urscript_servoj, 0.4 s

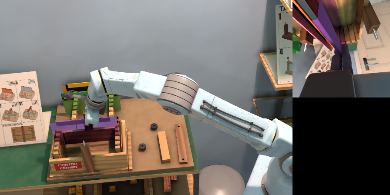R joints -23 56 -37 68 39 61 105, 767 94 212, 35 22 -91, -52 85 0, 2. Torso joints 589. Base. Camera 40 873 1218, 39 -64 -66, -88 -46 -7
servoj([-0.3930, 0.9703, -0.6532, 1.1808, 0.6825, 1.0634, 1.8378])
rq_move(247)
set_torso([0.589])
set_base([0.000, 0.000, 0.0000])

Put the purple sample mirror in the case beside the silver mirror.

servoj([-0.3781, 1.0274, -0.6048, 1.2226, 0.7717, 0.9541, 1.7979])
rq_move(255)
set_base([0.000, 0.000, -0.0001])
